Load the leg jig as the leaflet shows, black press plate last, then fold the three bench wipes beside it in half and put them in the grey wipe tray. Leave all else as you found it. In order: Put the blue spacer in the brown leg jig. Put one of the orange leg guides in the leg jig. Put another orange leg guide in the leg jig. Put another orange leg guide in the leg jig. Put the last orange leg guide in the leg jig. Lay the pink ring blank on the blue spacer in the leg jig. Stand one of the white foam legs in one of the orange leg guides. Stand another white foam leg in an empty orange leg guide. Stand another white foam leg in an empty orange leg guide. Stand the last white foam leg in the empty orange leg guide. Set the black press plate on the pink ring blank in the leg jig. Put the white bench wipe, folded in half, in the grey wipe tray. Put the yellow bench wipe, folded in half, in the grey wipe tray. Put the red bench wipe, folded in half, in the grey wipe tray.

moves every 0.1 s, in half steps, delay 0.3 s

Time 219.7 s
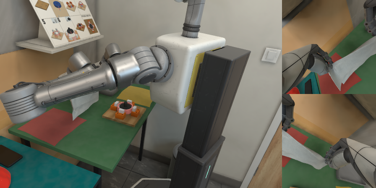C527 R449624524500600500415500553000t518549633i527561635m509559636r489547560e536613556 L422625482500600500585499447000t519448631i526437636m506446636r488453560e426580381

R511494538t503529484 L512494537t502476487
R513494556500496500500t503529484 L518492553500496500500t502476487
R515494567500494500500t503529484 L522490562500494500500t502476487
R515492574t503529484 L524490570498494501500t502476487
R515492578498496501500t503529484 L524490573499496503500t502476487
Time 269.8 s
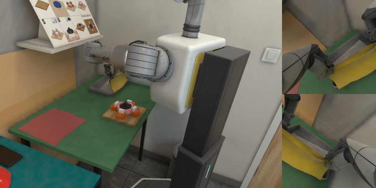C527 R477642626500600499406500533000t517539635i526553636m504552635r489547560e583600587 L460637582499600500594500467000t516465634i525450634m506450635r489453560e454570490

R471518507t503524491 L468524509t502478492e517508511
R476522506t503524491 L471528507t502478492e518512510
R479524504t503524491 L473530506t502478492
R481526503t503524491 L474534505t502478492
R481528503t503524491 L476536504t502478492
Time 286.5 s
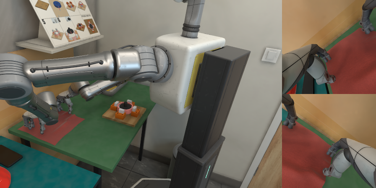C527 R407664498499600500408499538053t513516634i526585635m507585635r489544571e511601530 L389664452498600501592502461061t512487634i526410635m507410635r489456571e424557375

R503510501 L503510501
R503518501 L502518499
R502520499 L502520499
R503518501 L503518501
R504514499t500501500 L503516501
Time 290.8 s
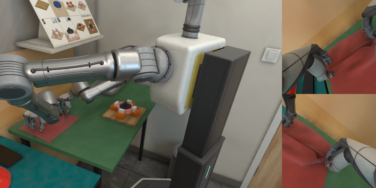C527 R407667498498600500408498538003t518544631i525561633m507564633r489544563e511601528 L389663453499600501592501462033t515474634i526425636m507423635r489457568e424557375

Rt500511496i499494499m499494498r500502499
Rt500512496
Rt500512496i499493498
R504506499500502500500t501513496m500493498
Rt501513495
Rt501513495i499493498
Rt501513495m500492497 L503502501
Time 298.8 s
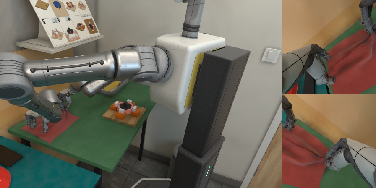C527 R409660499500600500408500539001t517544633i526560635m507561634r489547560e508592536 L392662452500600500592500461062t512488633i526410635m507409635r489456571e424556374

Rt501516493 L501504502t500495500i500502500m500503500r500500499
Rt501516494 Lt500499500i500502500m500501500r500501500
Rt501516494 Lt500497500i500502500m500502499
Rt501516494 L504498499t500501500m500499500r500500501
Rt501516494 Lt500500501m500500501
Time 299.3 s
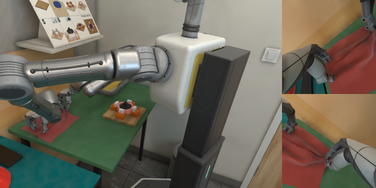C527 R409660499500600500408500539001t518544633i526560635m507561634r489547560e508592536 L391665454502600499592498461049t513482634i525416635m507417636r489456571e424558376

Rt501516494 Lm500500501
Rt501516493 Lm500501500
Rt501516493 L503504501t500500499
Rt501516493 L503510501t500500499
Rt501516494 L503512501
Rt501517494 L502506499
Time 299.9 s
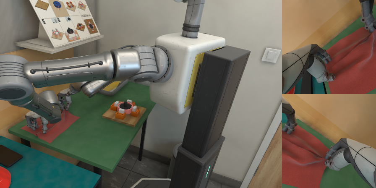C527 R409660499500600500408500539001t518544633i526560635m507561634r489547560e508592536 L391665454502600499592498461046t513480635i525418635m507418636r489456572e424558376

Rt501517494 L503504498m500499500
Rt501516494
Rt501516493 L502502499
Rt501516493 Lt500501500i500499500m500497500
Rt501516493 L500500500t500503501i500497501m500495501
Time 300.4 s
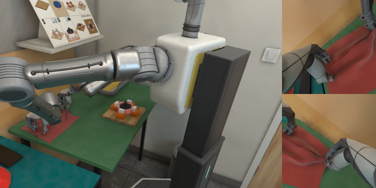C527 R409660499500600500408500539001t518544633i526560635m507561634r489547560e508592536 L391667454501600499592498461045t514480634i526418635m507419635r489456572e424560376

Rt501516494 L498500501t500501500m500496501
Rt501516494 L496500501t499504500i500493501m500493501
Rt501516494 L494502502t500499500i500495500m500497501
Rt501516494 L492502503t500503500i501490500m500493501
Rt501516494 L492502503t499505500i501486500m500490501
Rt501516494 L494500502t499507500i501484500m500487501
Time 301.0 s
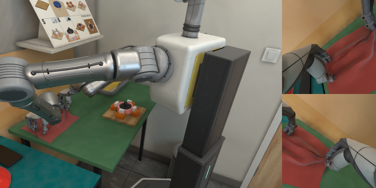C527 R409660499500600500408500539001t518544633i526560635m507561634r489547560e508592536 L391667454502600499592498461049t513482634i525419636m507416635r489456572e424560376

Rt501516493 Li500486499m500487500
Rt501516493 Li500492499m500489500
Rt501516493 Li500503500
Rt501516494 Li500507501
Rt501516494 Li500507501
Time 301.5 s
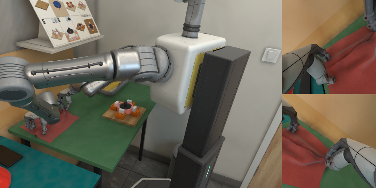C527 R409660499500600500408500539001t518544633i526560635m507561634r489547560e508592536 L389667455502600499592498461066t512489634i526403635m507410635r489456572e423560377

Rt501516494 Lm500496501
Rt501517494 Li500504500
Rt501517494 Li500505500m500499501
Rt501516494 Lm500499501
Rt501516493 Li499503500m500500501
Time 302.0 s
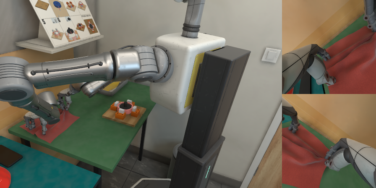C527 R409660499500600500408500539001t518544633i526560635m507561634r489547560e508592536 L389667455502600499592498461068t512490634i526406636m507405635r489456572e423560377

Rt501516493 Li499500500m500501501
Rt501516493 Lt500501500i500497500m500499501
Rt501516493 Lm500499501
Rt501516493 Lt500502500i500497500
Rt501516494 L500502500t499504500i500496500m500497501
Rt501517494 L498502501t500502500i500498500m500498501
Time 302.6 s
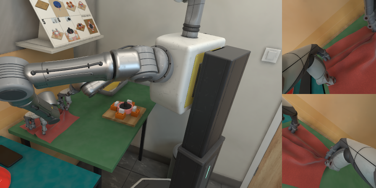C527 R409660499500600500408500539001t518544633i526560635m507561634r489547560e508592536 L389666455501600499592498461067t512490634i525409636m507405636r489456572e423560377

Rt501517494 L496502501t499504500i500495500m500493500
Rt501517494 L494502502t500502500i500498500m500494500
Rt501516493 L494502502t499505500i500496500m500489500
Rt501516493i498489496 L494500502t500501500i500499500
Rt501516493 L496502501t499504500i500496500m500485500
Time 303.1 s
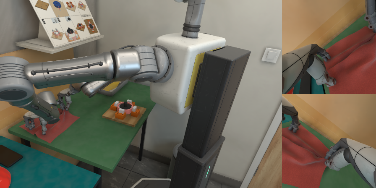C527 R409660499500600500408500539001t518544633i526561635m507561634r489547560e508592536 L388667455501600499592498461073t511494634i525403636m507407635r489456572e423560377

Rt501516493 L497502502t499505500i500494500m500484500
Rt501517493 Lm499483500
Rt501517493 Lm499485499
Rt501517494 Lm499488499
Rt501517494
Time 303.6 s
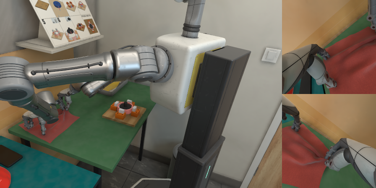C527 R409660499500600500408500539001t518544633i526560635m507561634r489547560e508592536 L387667455501600499592498461087t510501634i526397636m507397635r489456572e423560378

Rt501517494
Rt501516493 Lm500494500
Rt501517493 Lm500496500
Rt501517493
Rt501517494 Lm499498501
Rt501517494
Rt501517494 Lm499499501
Rt501517493m500491496 L503498501500500500500m500499500
Rt501517493 L502492499m499500500
Rt501517493 L500486500502502499500t500501500i500501500m500499500
Rt501517493m499491496 L497484499t501497500i500504500m500504500
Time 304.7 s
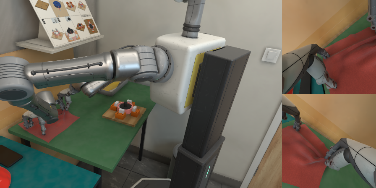C527 R409660499500600500408500539000t518544634i526561636m507561634r489547560e508592536 L387666456501600499592499461092t510502634i526396636m507392635r489456572e423560378

Rt501517493i497488496 L494484502t501494500i500507500m501508500
Rt501517493 L489490502t501491500i500504500m500511500
Rt502517493 L491496504t500497500i500504500m500510500
Rt502518493 L493500504t500497500i500504500m500504500
Rt502518493 L497500502t500499500i500501500
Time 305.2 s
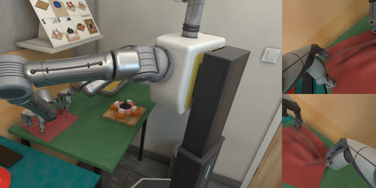C527 R409660499500600500408500539000t518544634i526560636m507561635r489547560e508592536 L385664456501600500592499460082t511498634i525401636m507397636r489456572e423558377

Rt502518493 Lt500491500i500503500m500503500r500500498
Rt502518493m499491496 Lt500500499i500501500m500502500r500501500
Rt502518493 Lt500499500r500501500
Rt502518493 Lt500503500r500500501
Rt502518493 L503500501
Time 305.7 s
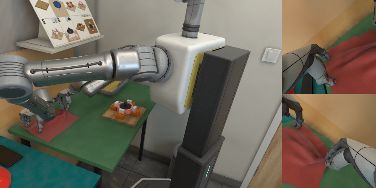C527 R409660499500600500408500539000t517544634i526560636m507561635r489547560e508592536 L383664456501600500592499460069t512490634i525405636m507405636r489456571e423558378

Rt502518493 L503506501
Rt502518493 L503514501
Rt502518493 L503516501
Rt502518493 L502512499
Rt502518493 L503508498m500499500
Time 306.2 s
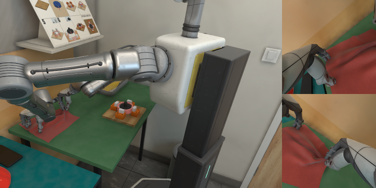C527 R409660499500600500408500539000t517544634i526560636m507560635r489547560e508592536 L383665456502600500592499460071t511493634i525405636m507406636r489457571e423559378

Rt502518493 L503506498500500500500
Rt502518493 L502504499m500498501
Rt502518493
Rt502518493 Lm501498501
Rt502518493 L503502498m501497501
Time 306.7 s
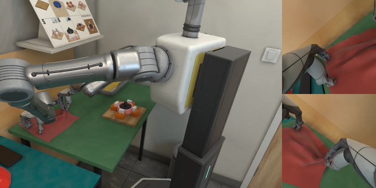C527 R409660499500600500408500539000t517544634i526560636m507560635r489547560e508592536 L383667456500600501592500460071t511493634i525406636m506406635r489457572e423561378

Rt502518493
Rt502518493 L503502501
Rt502518493 Lm500497501
Rt502518493
Rt502518493 Lm500500501
Rt502518493 Lt501496500i500504500m500505501
Rt502518493 Lt501493500i500508500m500508500
Rt502518493 Lt502490500i500510500m500511500
Rt502518493 Lt502490500i500511500m500504500
Rt502518493 Lt500498500i500502500
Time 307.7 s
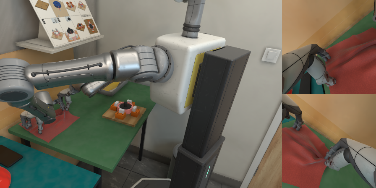C527 R409660499500600500408500539000t517544634i526560636m507560635r489547560e508592536 L383667457500600500592500460067t512491634i526407636m507408635r489457572e423561378

Rt502518493 Lt500489499i499506499m500508499r500500497
Rt502518493 Lt501481496i499510498m500514497
Rt502518493 Lt501479495i499512498m500515497r500500497
Rt502518493 Lt501483496i499512499m500513498r500500497
Rt502518493 Lt499492499m500507500r500500497
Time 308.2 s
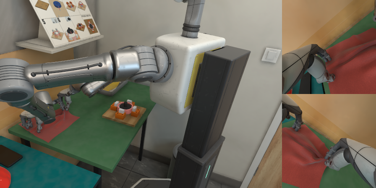C527 R409660499500600500408500539000t517544634i526560636m507560635r489547560e508592536 L383667457500600500592500460048t514478634i525417635m507412635r489457570e423561378

Rt502518493 Lt498500501i500508499m500503501r500500497
Rt502518493 Lt498505502i500506499m500501501r500499497
Rt502518493 Lt498506502i501504500r500499497
Rt502518493 Lt498506502m500500501r500499497
Rt502518493 L503498501500500500500t499505501i500502500m500499501r500499499
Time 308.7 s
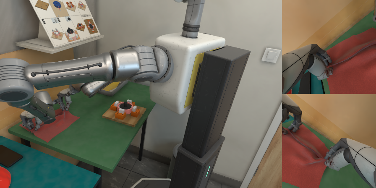C527 R409660499500600500408500539000t517544634i526560636m507560635r489547560e508592536 L383667457500600500592500460017t517460631i525427634m507428633r489457565e423561378

Rt502518493 L503494501501500502500t499504501i500502500r500499501
Rt502518493 L504490499499500503500r500500503
Rt502518493 L508486497t499503501i500498501m500498501r500501503
Rt502518493 L511486498t499507501i500493501m500494501r500501505
Rt502518493 L512490497t498510500i500490500m500492500r500501506
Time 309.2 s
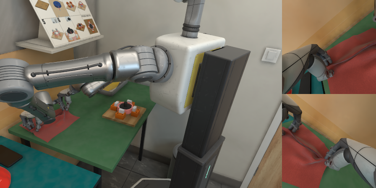C527 R409660499500600500408500539000t517544634i526560636m507560635r489547560e508592536 L383667457500600501592501461024t516469633i525429635m507428634r489455563e423561378

Rt502518493 L512496497m500493500r500501505
Rt502518493 L508500497t499505500
Rt502518493 L506502498
Rt502518493
Rt502518493
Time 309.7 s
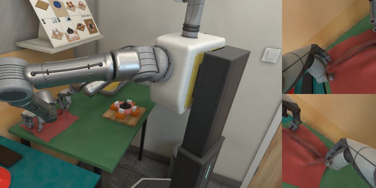C527 R409660499500600500408500539000t517544634i526560636m507560635r489547560e508592536 L385665456499600500592501460043t514479634i525419635m507419635r489457571e423560377

Rt502518493
Rt502518493
Rt502518493
Rt502518493 L503504501
Rt502518493 L503510501
Rt502518493 L503510501
Rt502518493 L502508499
Rt502518493
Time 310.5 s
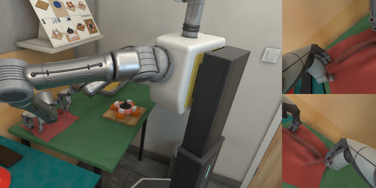C527 R409660499500600500408500539000t517544634i526560636m507560635r489547560e508592536 L385666456499600500592501460045t514480634i526419635m507419635r489457571e423561377

Rt502518493
Rt502518493
Rt502518493
Rt502518493 Lm500499501
Rt502518493 Lm500498501
Rt502518493
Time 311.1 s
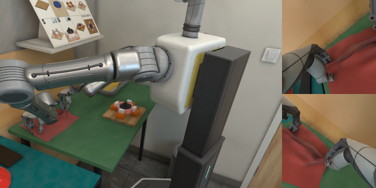C527 R409660499500600500408500539000t517544634i526560636m507560635r489547560e508592536 L385667456499600500592501460046t513481634i525419635m507419635r489457571e423562377

Rt502518493
Rt502518493 Lt500499500
Rt502518493
Rt502518493 Lt500498500m500500501
Rt502518493 L502508499t501495500i500504500m500504500
Rt502518493 L500510500t501492500i500508500m500508500
Rt502518493 L500510500t500499500i500510500m500510500
Rt502518493 L498510501t501491499i500501500m500503499
Rt502518493 L498510501t502481497i499504499m500507498r500500497
Rt502518493 L499510498t503470494i499507498m500510497
Rt502518493 L497510499t503471494m500508497r500500497
Rt502518493 L494508502t502474494i499508498m500506498r500500497
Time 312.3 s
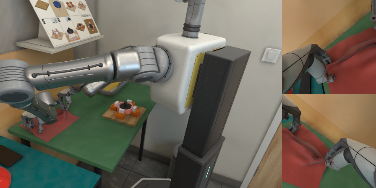C527 R409660499500600500408500539000t517544634i526560636m507560635r489547560e508592536 L384667456499600500592501460040t513482634i525427635m507425635r489457571e423562378

Rt502518493 Lt501484495i500506499m500505499r500500497
Rt502518493 Lt499494498r500500497
Rt502518493 Lt499494499i500502501m500504500r500499497
Rt502518493 Lt499495499r500499497
Rt502518493 Lt499498501i500501501m500502501r500499497
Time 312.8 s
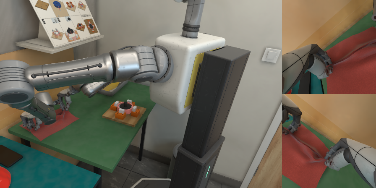C527 R409660499500600500408500539000t517544634i526560636m507560635r489547560e508592536 L383668457499600500592501460002t518455629i524438632m507436632r489457566e423562378

Rt502518493 Lt499498500m500503500r500499498
Rt502518493 Lt500492498i500504500m499506499
Rt502518493 Lt500490496i500505499m499506498r500498499
Rt502518493 Lt500490497m500507498
Rt502518493 Lt500489496i499506499m500506498
Rt502518493 L506502498t500489496
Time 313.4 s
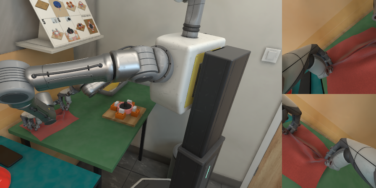C527 R409660499500600500408500539000t517544634i526560636m507560635r489547560e508592536 L383667457499600501592501460001t518456631i525439634m506438633r489455561e423562378

Rt502518493 L506496498t500488496m499506498
Rt502518493 L506490498t501487496i499507498m500506498
Rt502518493 L508484497t501487496m500506498
Rt502518493 L509476496t501487495i499508497m500507497
Rt502518493 L511472498t501486495i499509497
Rt502518493 L511472498t501486495
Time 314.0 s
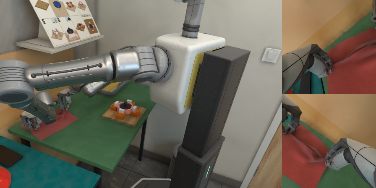C527 R409660499500600500408500539000t517544634i526560636m507560635r489547560e508592536 L384667456499600500592501460000t518456632i525439635m506441634r489453561e423562377

Rt502518493 L512474497t501486495m499507497
Rt502518493 L511482498t501486494
Rt502518493 Lt501486494m499508497
Rt502518493 Lt501485494
Rt502518493 Lt501485495
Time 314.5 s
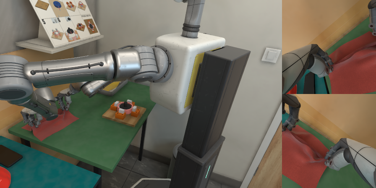C527 R409660499500600500408500539000t517544634i526560636m507560635r489547560e508592536 L386660455499600500592501460000t518456633i525439635m507441634r489453561e424557375

Rt502518493 Lt501485495
Rt502518493 Lt501485494i498509497
Rt502518493 Lt501485494i498510497m500508496
Rt502518493 Lt501485494
Rt502518493 Lt501484494
Rt502518493 Lt501484494i499510496
Rt502518493 Lt501484494
Rt502518493 Lt501484493m500508496
Rt502518493 Lt501484493
Rt502518493 Lt501484493
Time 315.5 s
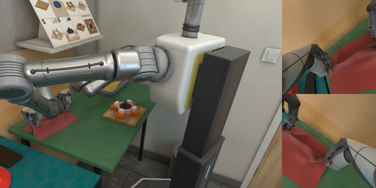C527 R409660499500600500408500539000t517544634i526560636m507560635r489547560e508592536 L386660455499600500592501460000t517456633i525440635m506442634r489453561e424557374

Rt502518493 Lt501484494
Rt502518493 Lt501484494
Rt502518493 Lt501484494
Rt502518493 Lt501484494
R504494499t502518493 L503496501t501484494
R507488500t502518493e494488502 L507488500t501484494
R508480502t502518493e491476508 L511480498t501484494
R512472500t502518493e493472514 L513472498t501484494
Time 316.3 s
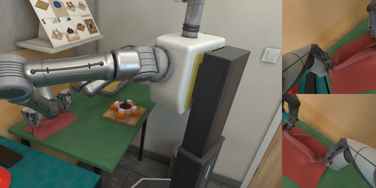C527 R409660499500600500408500539000t517544634i526560636m507560635r489547560e508592536 L386660455499600500592501460000t517456633i526441635m508442634r489453561e424557374

R514468500t502518493e493474514 L516468499t501484494
R514464500t502518493 L519464500t501484494
R516464502t502518493 L522464500t501484493
R519464504t502518493 L523464499t501484493
R521464503t502518493 L524464501t501484493
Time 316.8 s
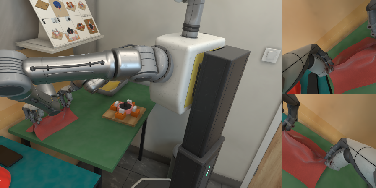C527 R411653499499600500408499539000t517544634i526560636m507560635r489547560e507587540 L389653455499600500592501460000t518456633i526441635m508442634r489453561e425553372

R522466505t502518493 L528466503t501484494
R525470505t502518493 L531470504499500498500t501484494e501482502
R527472509502498499500t502518493 L532472505499498498500t501484494e499482506
R530474509t502518493 L534472509t501484494
R530476509t502518493e509482525 L536474508500498500500t501484494
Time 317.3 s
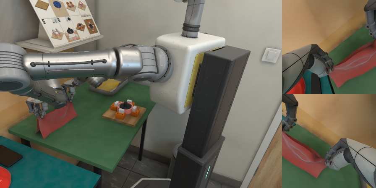C527 R416644499499600500408499539000t517544634i526560636m507560635r489547560e509583546 L395645455499600500592501460000t518456633i526441635m508442634r489453561e427548369

R530476509499498498500t502518493 L536476508t501484494
R531476511t502518493 L536476508500498500500t501484494
R531476511500498500500t502518493 L536476508500496500500t501484493
R532476508t502518493 L536478508t501484493
R530478509t502518493e516506518 L536478508t501484493
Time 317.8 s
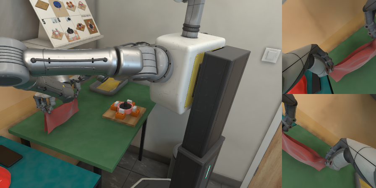C527 R423638502499600500407500537000t517544634i526560636m507560635r489547560e512579554 L404638457499600501593501462000t518456633i526441635m508442634r489453561e427544369

R527480509499498498500t502518493e514508515 L533480507499498498500t501484494
R522484507t502518493 L528484506t501484494
R517488503t502518493 L519488504t501484494
R512492504t502518493 L514490503t501484494
Rt502518493 Lt501484494
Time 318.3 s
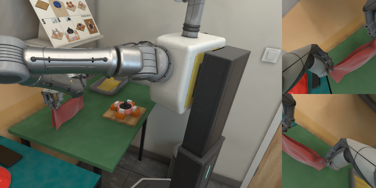C527 R430632504499600500407499536000t517544634i526560636m507560635r489547560e516579560 L413633459500600501593500464000t518456633i526441635m508442634r489453561e427543370

Rt502518493 Lt501484494
Rt502518493 Lt501484494
Rt502518493 Lt501484493
Rt502518493 Lt501484493
Rt502518493 Lt501484493
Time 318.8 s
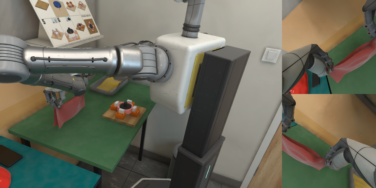C527 R432631505500600500407500536000t517544634i526560636m507560635r489547560e518578562 L415631459500600500593500464000t518456633i526441635m508442634r489453561e427543370

Rt502518493 Lt501484494
Rt502518493 Lt501484494
Rt502518493 Lt501484494
R505496504t502518493 L505498504t501484494
R511494517t502518493 L511494517t501484494
R516492532t502518493 L518490531t501484494
R521490546t502518493 L523488547498498501500t501484494
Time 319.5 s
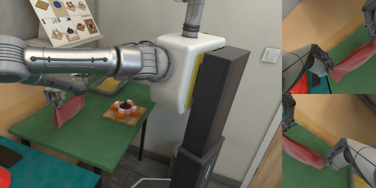C527 R432631505500600500407500536000t517544634i526560636m507560635r489547560e518578562 L415631460500600500593500464000t518456633i526441635m508442634r489453561e427543370

R524488556500498500500t502518493 L526488555t501484493
R526486562t502518493e538482544 L529488560t501484493e474514567
R528484565t502518493e541480545 L530486564501500502500t501484493e476510573
R528484565t502518493e545484543 L531484566t501484494
R528486565t502518493e545484540 L531486566500498500500t501484494
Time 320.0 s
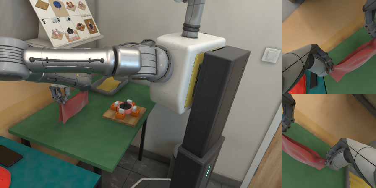C527 R436630514500600500406500535000t517544634i526560636m507560635r489547560e524577569 L419629469500600500594500465000t518456633i526441635m508442634r489453561e422546379

R531488566500498500500t502518493 L531486566t501484494
R531488566t502518493 L534486566t501484494
R532488567t502518493 L534488566t501484494
R531490566t502518493 L533490565t501484494
R533492565t502518493 L533492565t501484494e497506583
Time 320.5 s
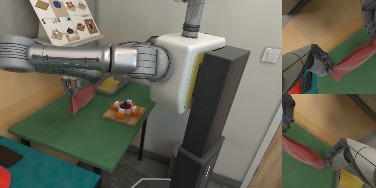C527 R443626532499600500406499534000t517544634i526560636m507560635r489547560e537572581 L426626487500600500594500466000t518456633i526441635m508442634r489453561e416549400

R533496565t502518493e552482528 L534494564t501484493e501504583
R535496565t502518493 L534494564t501484493e505510578
R535496565t502518493 L535496565t501484493e509510576
R534498564t502518493 L534498564t501484494e513508578
R533496562t502518493 L533498562t501484494
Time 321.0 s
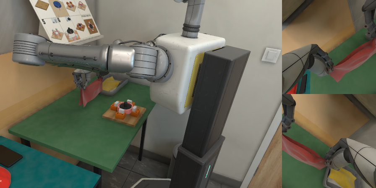C527 R451624550499600500406499534000t517544634i526560636m507560635r489547560e551569590 L435624504500600500594500466000t518456633i526441635m508442634r489453561e415552421

R531498554t502518493 L528496554t501484494
R524498544t502518493 L524496544t501484494
R516496532t502518493 L518496531t501484494
R511496521t502518493 L512498518t501484494
Rt502518493 L507498507t501484493
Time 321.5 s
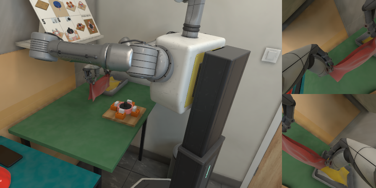C527 R460624567499600500406500534000t517544634i526560636m507560635r489547560e566565596 L443624522500600500594500466000t518456633i526441635m508442634r489453561e419554441

Rt502518493 Lt501484493
Rt502518493 Lt501484493
Rt502518493 Lt501484494
Rt502518493 Lt501484494
Rt502518493 Lt501484494
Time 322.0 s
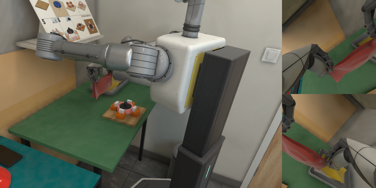C527 R462624573499600500406500534000t517544634i526560636m507560635r489547560e570564597 L446624527500600500594500466000t518456633i526441635m508442634r489453561e421555446

R501498497t502518493 L499500496t501484494
Rt502518493 Lt501484494
Rt502518493 Lt501484494
R501498497t502518493 Lt501484493
Rt502518493 Lt501484493
